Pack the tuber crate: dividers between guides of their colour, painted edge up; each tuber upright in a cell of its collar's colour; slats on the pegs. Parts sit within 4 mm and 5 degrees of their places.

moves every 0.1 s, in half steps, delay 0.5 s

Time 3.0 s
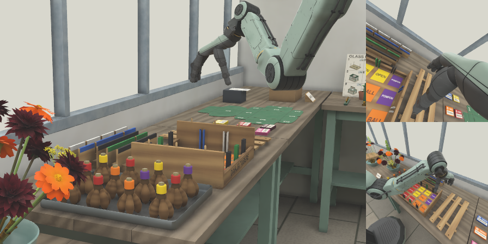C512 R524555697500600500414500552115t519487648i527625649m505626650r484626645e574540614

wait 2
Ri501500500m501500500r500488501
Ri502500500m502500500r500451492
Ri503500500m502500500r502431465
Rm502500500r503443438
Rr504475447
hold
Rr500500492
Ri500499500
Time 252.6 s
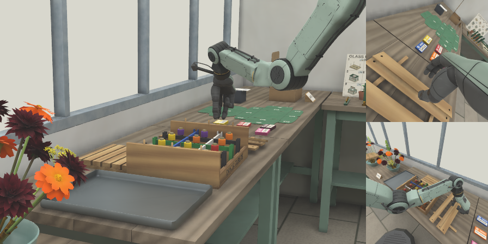C512 R536595738492598484536518591054t519520649i531593650m508593650r487548580e583543648

hold
hold
R500500500
R500506500
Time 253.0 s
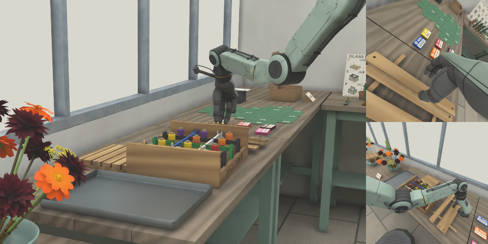C512 R537599740489597479543524587054t519520649i531593650m508593650r487548580e582540652

R497520496
R495534493
R494542490
R494542490
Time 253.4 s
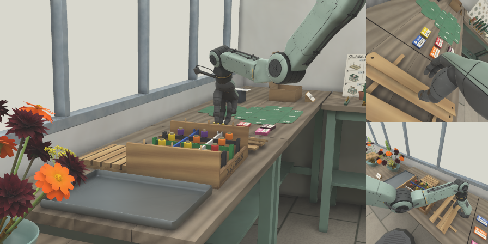C512 R537599740489597478543524587054t519520649i531593650m508593650r487548580e582539652

R496534491
R498524495
R497518496
R497512496
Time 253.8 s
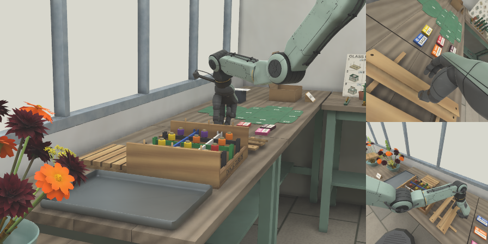C512 R536606739489597478543524587054t519520649i531593650m508593650r487548580e582540652

hold
hold
hold
hold
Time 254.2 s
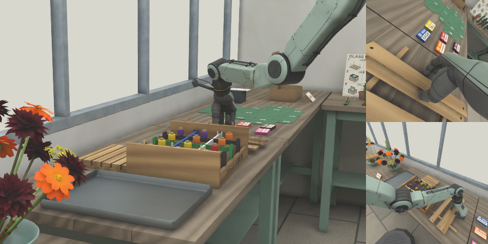C512 R536612738489597478543524587054t519520649i531593650m508593650r487548580e581540651

Rt500503500m500499500
Rt500506500i500496500m500496500
R500502500t500507500m500495500
Ri500495500m500495500
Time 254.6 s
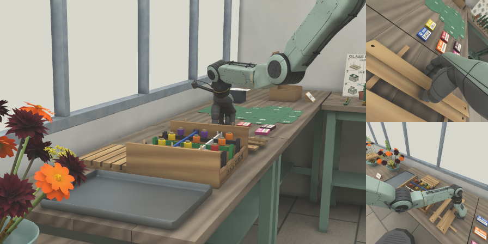C512 R536613738489597478543524587054t519520649i531593650m508593650r487548580e581540651

Rt500506499i500496500m500495500
Ri500496500m500495500
Rt501506500i500496500m500495500
Ri500496500m500499500
Rt501501500i500501500m500499500
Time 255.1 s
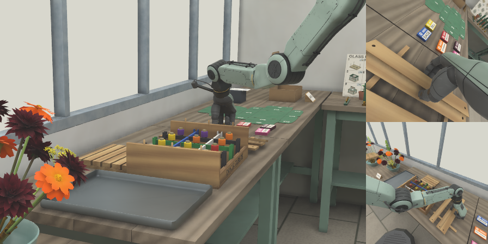C512 R535612738489597478543524587048t519522649i531589650m508589650r487548580e581540651

Rt501505499i500499500m500498499r500500499
Rt501509498i499497499m500496498r500500497
Rt501512498i499495499m500495498r500500496
Rt501512498r500500496
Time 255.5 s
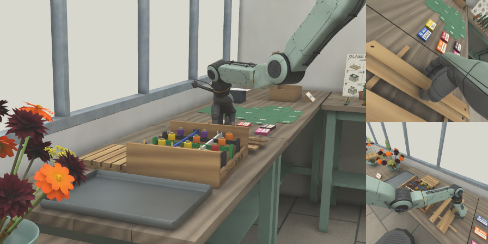C512 R535612738489597478543525587042t519524649i531585650m508584650r487548580e581540651

Rt501512498r500500496
Rr500500497
Rr500500497
Rm500495499r500501497
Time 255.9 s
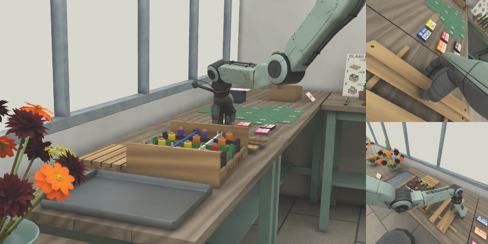C512 R535612738489597478543525587041t519524649i530584650m508583649r487548577e581540651

hold
Rr500501497
hold
hold
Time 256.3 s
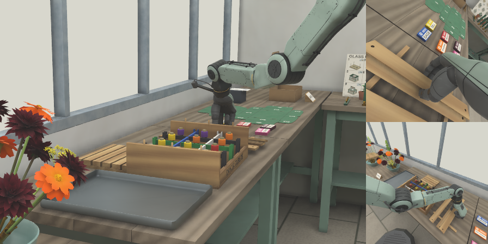C512 R535612738489597478543525587040t519524649i530584650m508583649r487548573e581540651

Rr500502498
hold
R502502501
R502500501
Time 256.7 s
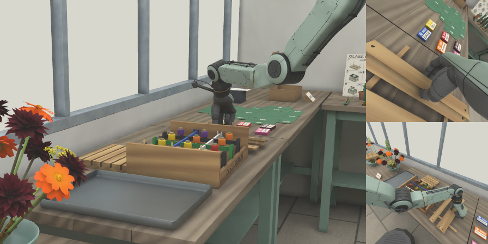C512 R535612738489597478543525587040t519524649i530584650m508583650r487550569e581540651

R502494501
R502490501
R501484503
R503482504
R502482505
R501484503
R501490503
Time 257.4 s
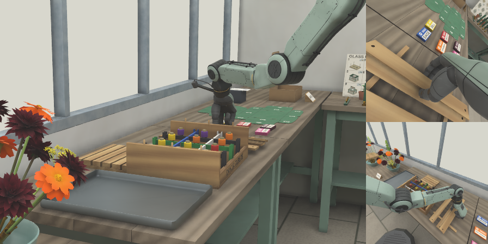C512 R536612738489597478543524587040t519525649i530584650m508583650r487552567e582540651

R500496500t499511498
hold
hold
R500476500
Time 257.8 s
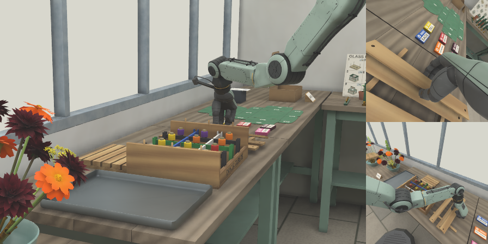C512 R536608739489597479543524587040t519525649i530584650m508583650r487552567e582540651

R500448500
R500420500
R498404495500498500500
R489410478502488501500
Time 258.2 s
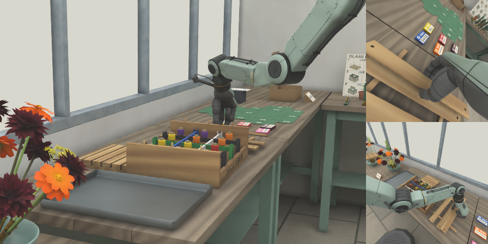C512 R536607739489597479543524587040t518525649i530584650m508583650r487552567e582540651

R476432459504476500500
R467464442504468500500
R463488436504464502500
R462500433505462503500
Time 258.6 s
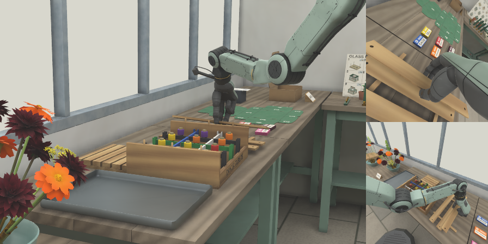C512 R536594739489597479543524587040t518525649i530584650m508583650r487552567e582540651

R464502434505462503500t502511498i500496499
R462502433505462503500
R462500435505464503500
R462502435504464505500
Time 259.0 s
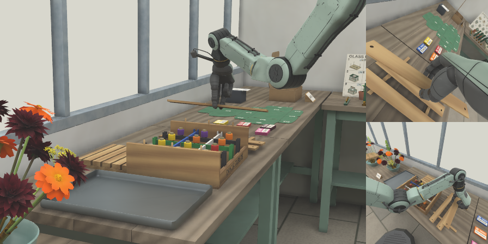C512 R531582729492598481526521594040t518525648i530584650m508584650r487552567e582545644

R464502434504464505500
R464500434505462503500
R464500434505462503500
R464502434505464503500
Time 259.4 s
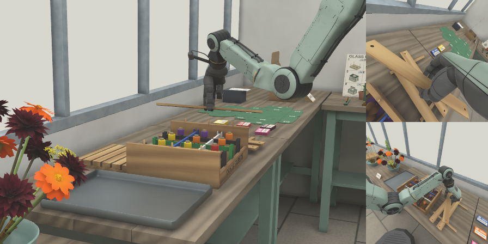C512 R523582715496599484497516599040t519525648i531584650m508583650r487552567e585552633

R464502434505464503500
R464500434505462503500
R464500434504462505500
R463500436504464505500
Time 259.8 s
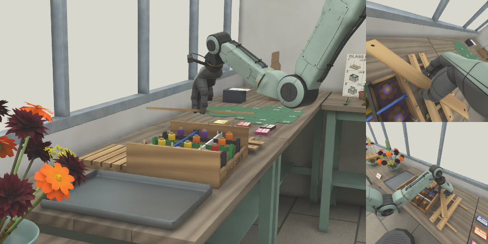C512 R514583701498599488469511594040t519525648i531584650m508583650r487552567e588556625

R464502434505464503500
R462500433505464503500
R464500434505464503500
R466502435505462503500
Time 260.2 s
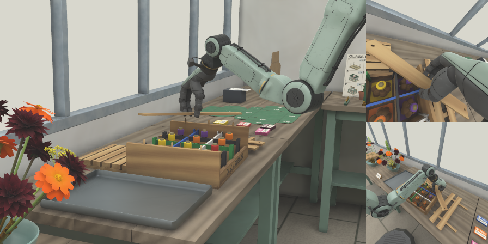C512 R506583686499600492444506582040t519525648i531584650m508583650r487552567e590558619

R466500435504462505500
R466500440503466504500
R469500446504470502500
R476500459504478502500
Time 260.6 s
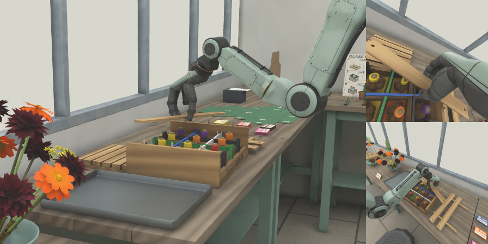C512 R498583672499600497423501564040t519525648i531584650m508583650r487552567e591559614

R486500475501486503500
R495500488499492502500
Rt500511498
hold
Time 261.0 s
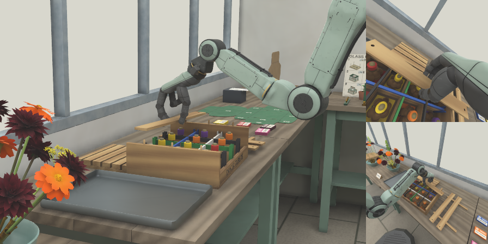C512 R490583659498600500409498541040t519525648i531584650m508583650r487552567e591560612

hold
R497506501502500501500
R497512501
R500514500503500499500
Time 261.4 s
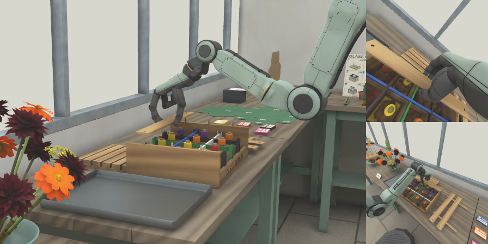C512 R488584654496600501405496531040t519525648i531584650m508583650r487552567e590560611

R500510500
R500508500
R500506500
R500506500
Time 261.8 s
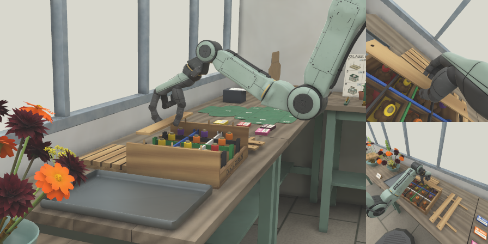C512 R487585654496600502405496531040t519525648i531584650m508584650r487552567e591560611

R500506500
hold
hold
hold
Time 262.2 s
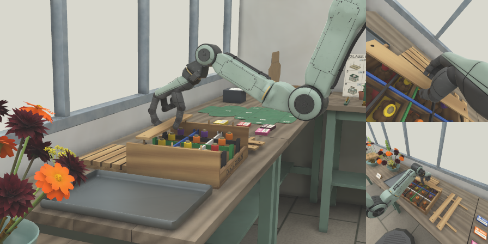C512 R487587654497600503405496531040t519525648i531584650m508584650r487552567e591560611

R503504499499500502500
R503508499
R502510501
R500510500
